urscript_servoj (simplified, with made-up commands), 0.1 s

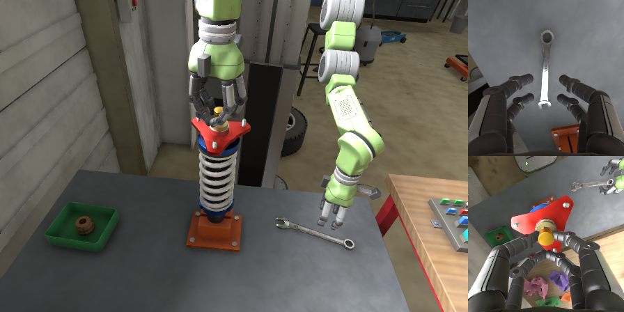R joints -13 27 66 21 118 150 58, 603 -73 415, 0 1 -100, 28 96 1, 14, tips 18 -15 145, 18 16 145, -18 4 145, -18 -4 145. L joints 5 11 24 54 146 107 -50, 540 241 101, 0 0 -100, 98 -18 0, 40, tips 18 28 146, 18 -28 146, -18 -28 146, -18 28 146. Torso joints 835. Base. Camera 1073 21 726, -75 -8 -65, -16 98 6
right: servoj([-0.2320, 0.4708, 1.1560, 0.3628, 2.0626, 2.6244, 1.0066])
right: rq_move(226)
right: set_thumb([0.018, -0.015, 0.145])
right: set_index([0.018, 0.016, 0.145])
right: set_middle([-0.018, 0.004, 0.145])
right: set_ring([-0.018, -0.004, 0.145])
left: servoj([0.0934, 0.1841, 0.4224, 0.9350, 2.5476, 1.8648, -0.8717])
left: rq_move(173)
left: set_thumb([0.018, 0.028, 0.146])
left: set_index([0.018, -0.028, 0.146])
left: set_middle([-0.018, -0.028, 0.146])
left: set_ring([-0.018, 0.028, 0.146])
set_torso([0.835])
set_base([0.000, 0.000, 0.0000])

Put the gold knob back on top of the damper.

right: servoj([-0.2343, 0.4501, 1.1273, 0.3947, 2.0923, 2.5868, 1.0386])
right: rq_move(255)
right: set_thumb([0.018, 0.021, 0.122])
right: set_index([0.018, -0.033, 0.108])
right: set_middle([-0.018, -0.040, 0.103])
right: set_ring([-0.018, 0.041, 0.103])
left: servoj([0.0935, 0.1923, 0.4202, 0.9279, 2.5472, 1.8658, -0.8726])
left: set_index([0.018, -0.028, 0.147])
left: set_middle([-0.018, -0.029, 0.146])
set_torso([0.833])
set_base([0.000, 0.000, 0.0003])
